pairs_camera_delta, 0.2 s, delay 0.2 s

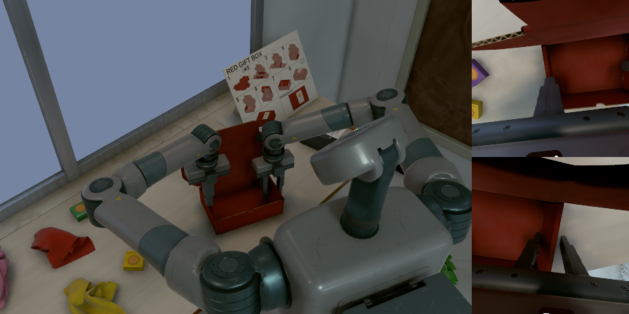R 121 123 1631, 2 73 68, 93 -27 26, 43. L -85 139 1533, 0 73 68, 93 -26 28, 0. Base. Camera 1233, 0 -73 -68

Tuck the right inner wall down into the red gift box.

R: position x=+1 y=-1 z=+1 rotation rx=-0.6 ry=-0.6 rz=+0.7 grip=+1 | L: position x=+0 y=+7 z=+6 rotation rx=-0.1 ry=-0.2 rz=-0.1 | base forward=+0 left=+0 turn_left=+0.0
